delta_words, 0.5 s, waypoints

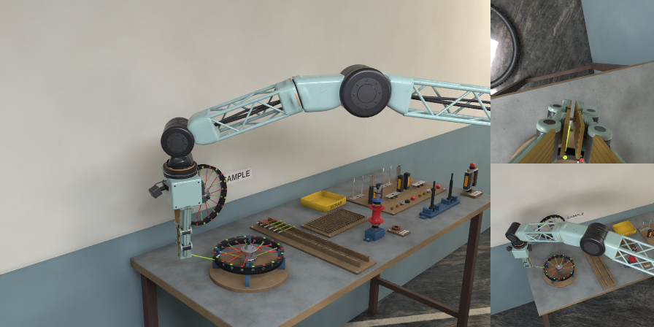R -175 617 1259, -1 99 12, -38 -11 92, 5. Base. Camera 733, 0 28 96, 100 0 0

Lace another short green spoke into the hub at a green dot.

R right 12 down 9 away 6 tipaway 1 cw 1 tipright 3 close 5 B500500500
